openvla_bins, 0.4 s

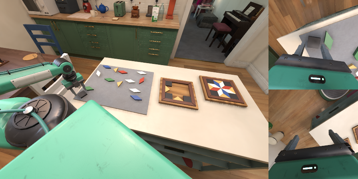R 612 203 182, 0 65 76, -79 -46 40, 110. L -375 10 688, 0 65 76, 68 -56 47, 58. Base. Head 38 49. Camera 580, 0 -65 -76

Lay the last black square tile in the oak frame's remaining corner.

128 128 128 128 128 128 255 129 132 131 128 128 128 134 128 128 128 128 128
